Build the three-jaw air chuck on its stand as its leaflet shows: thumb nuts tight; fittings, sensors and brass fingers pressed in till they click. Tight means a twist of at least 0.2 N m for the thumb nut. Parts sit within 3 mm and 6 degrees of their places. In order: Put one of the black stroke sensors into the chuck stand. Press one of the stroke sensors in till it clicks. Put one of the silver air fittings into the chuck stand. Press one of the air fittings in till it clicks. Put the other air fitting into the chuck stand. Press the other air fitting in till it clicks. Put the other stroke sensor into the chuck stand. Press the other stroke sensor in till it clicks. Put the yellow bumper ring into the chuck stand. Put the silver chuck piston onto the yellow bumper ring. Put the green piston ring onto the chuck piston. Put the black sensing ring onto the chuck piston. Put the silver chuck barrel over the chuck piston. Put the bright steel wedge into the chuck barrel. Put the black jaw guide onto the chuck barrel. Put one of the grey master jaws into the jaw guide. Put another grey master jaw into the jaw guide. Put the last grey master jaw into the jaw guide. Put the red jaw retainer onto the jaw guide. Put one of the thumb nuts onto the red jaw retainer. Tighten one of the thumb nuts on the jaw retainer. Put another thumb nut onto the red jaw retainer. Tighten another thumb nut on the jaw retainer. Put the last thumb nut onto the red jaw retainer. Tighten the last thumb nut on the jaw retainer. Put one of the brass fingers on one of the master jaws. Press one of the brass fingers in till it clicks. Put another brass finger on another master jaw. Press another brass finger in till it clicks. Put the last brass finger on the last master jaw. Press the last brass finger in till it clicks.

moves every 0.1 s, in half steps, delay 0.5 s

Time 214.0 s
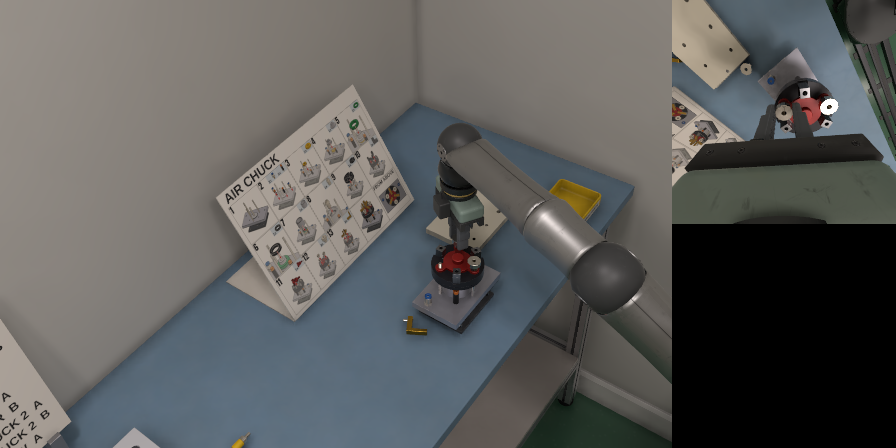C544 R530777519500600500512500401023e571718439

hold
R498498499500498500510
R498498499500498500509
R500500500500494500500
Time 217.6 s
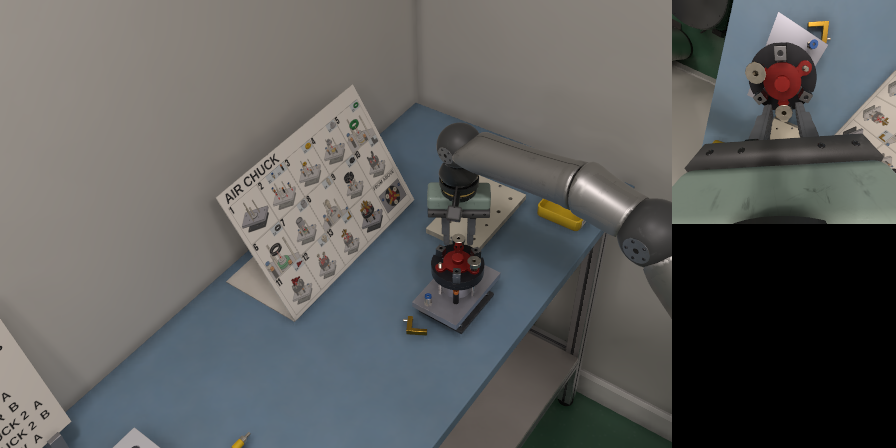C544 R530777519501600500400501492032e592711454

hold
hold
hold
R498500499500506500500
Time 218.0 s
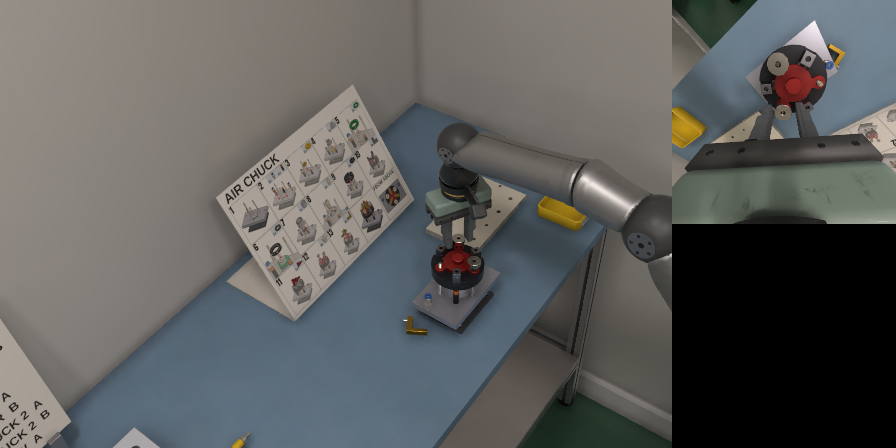C544 R530777519500600500407500465032e593711455

R498500499500540500500
R498500499500580500500
R498500499500598500500e483498482
R500500500500600500500
R500500500500602500500
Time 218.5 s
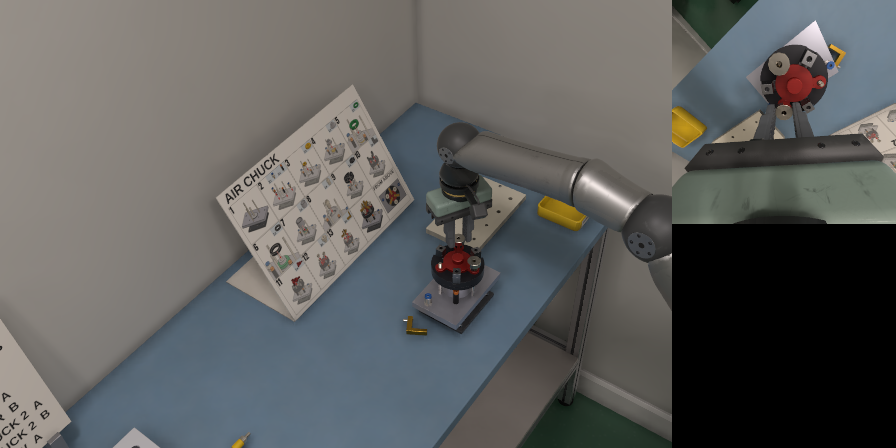C544 R530777519500600500406500465024e593711455

R500500500501602498500
R500500500501602498500
R500500500500602500500
R500500500500602500500
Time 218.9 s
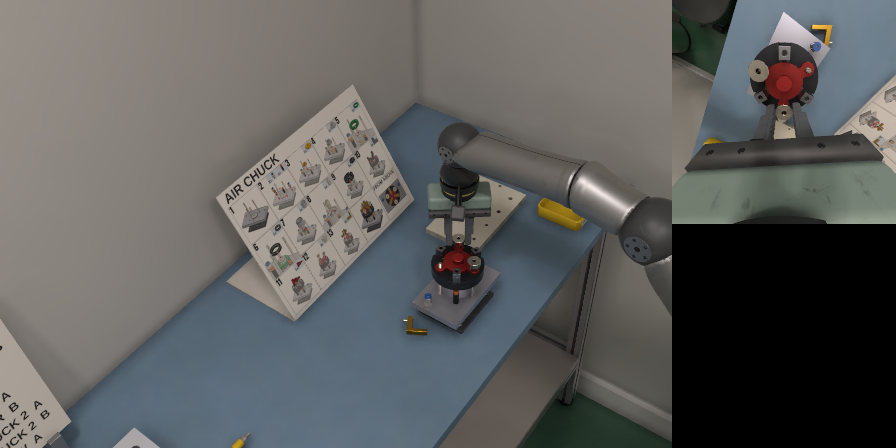C544 R530777519500600499403500525024e590711452

R500500500500602500500
R501500498500602500500
R501500498501602498500e480504483
R501500498501600498500
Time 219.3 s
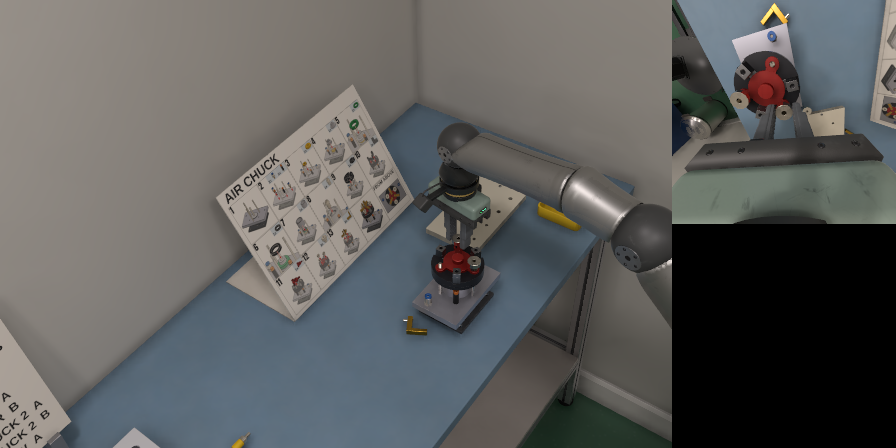C544 R530777519500600500449500586024e587711449

R501500498500600500500
R501500498500602500500
R501500498498602499500
R499500497498602499500
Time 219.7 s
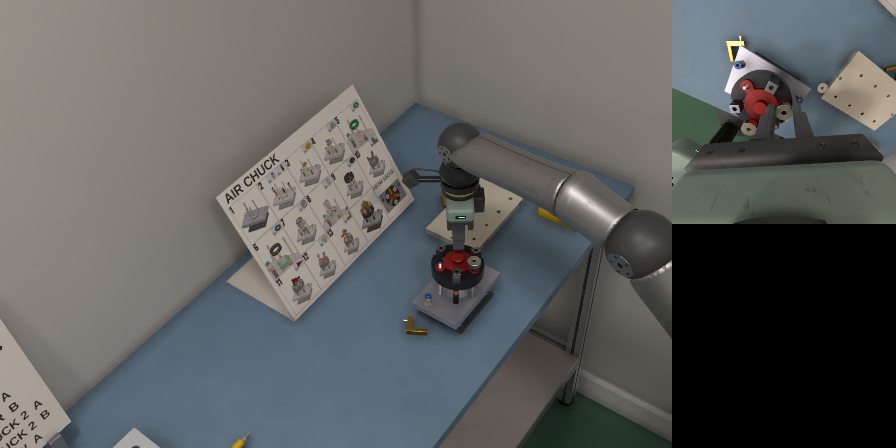C544 R530777519500600500526500597024e584711447

R499500497500602500500e479510485
R499500497500602500500
R499500497500602500500
R499500497500602500500
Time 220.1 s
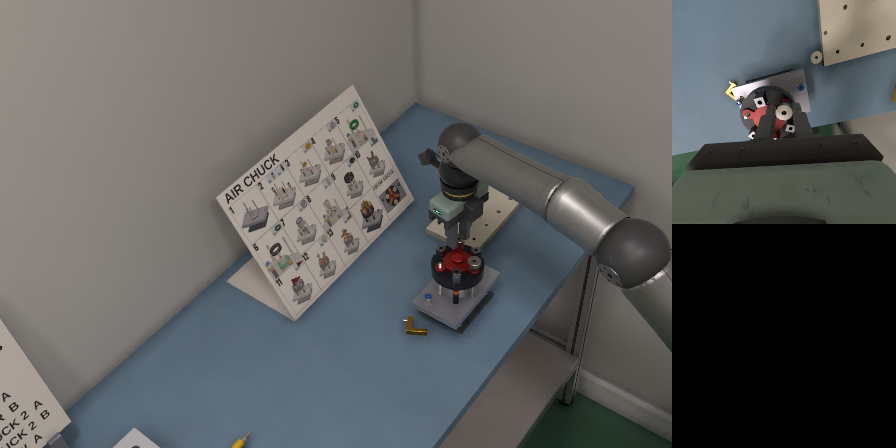C544 R530777519500600500586500550024e581713444

R499500497500600500500
R499500497500600500500
R498500499500602500500
R498500499500602500500
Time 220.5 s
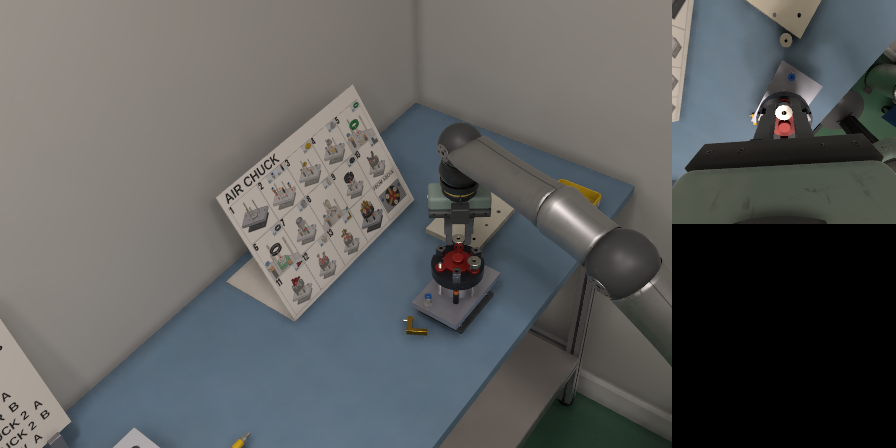C544 R530777519500600500596500474024e577715442

R498500499500602500500e479514489
R498500499500602500500
R498498499500596500500
R498498499500562500500
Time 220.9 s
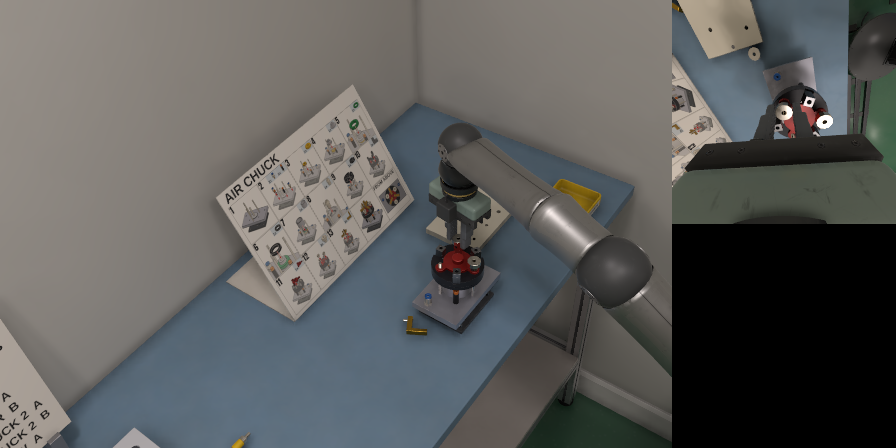C544 R530777519500600500550500413024e573717440

R498498499500522500500
hold
hold
R498498499500498500510
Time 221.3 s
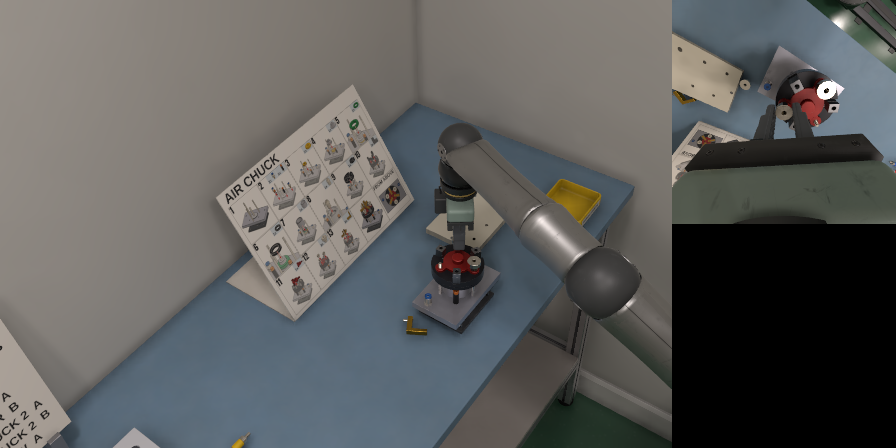C544 R530777519500600500474500404024e569719438

R498498499500498500509
hold
hold
R502500501500480500500
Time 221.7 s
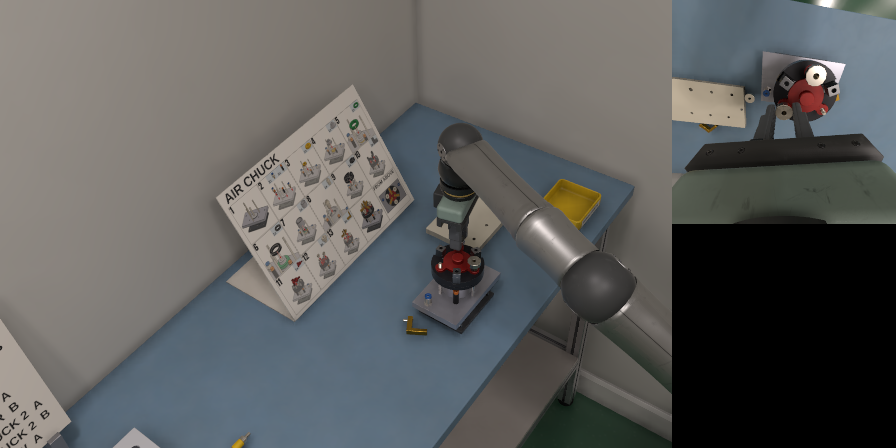C544 R530777519500600500456500410024e569720437

R500500500500440500500
R500502500500408500500
R500502500500398500500e512492507
R500500500500398500500
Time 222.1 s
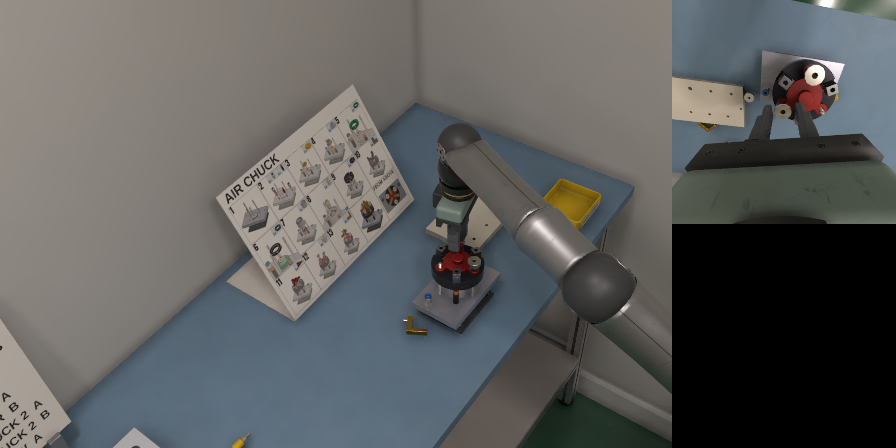C544 R530777519500600500456500410033e569720437

R500498500500398500500
R500498500500400500500
R500500500500398500500
R500500500498398499500
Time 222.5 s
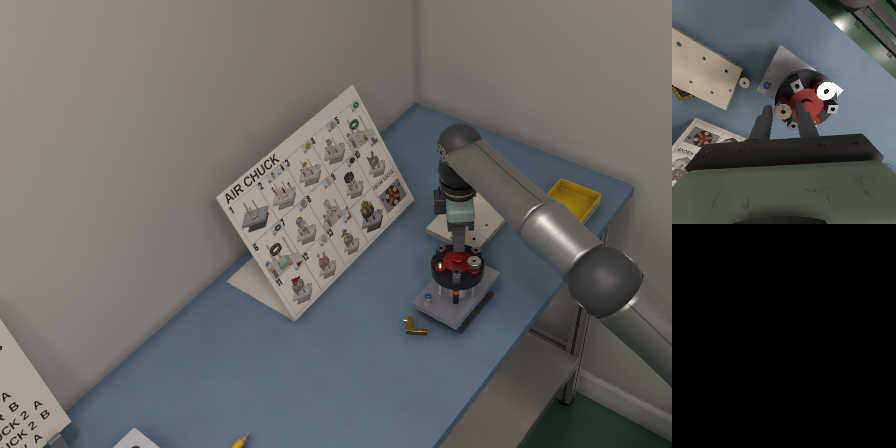C544 R530777519500600500516500401033e572718439

R500500500498398499500
R500500500500398500500e512492507
R500500500499398502500
R500500500500400500500
